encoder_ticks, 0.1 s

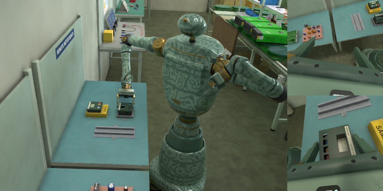R joints 61 90 -118 120 -106 -19 -16, 309 -317 807, 56 57 -60, 71 -71 0, 94. L joints 20 84 22 127 -94 87 -53, 408 303 1201, 51 -53 -67, -85 -44 -30, 110. Torso joints 321. Base. Camera 1420 914 1774, -64 -61 -47, -71 70 5
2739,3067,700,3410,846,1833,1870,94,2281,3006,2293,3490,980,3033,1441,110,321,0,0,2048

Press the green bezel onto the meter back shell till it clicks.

2734,3058,698,3400,854,1822,1867,85,2281,3006,2294,3491,979,3034,1441,110,321,0,0,2048
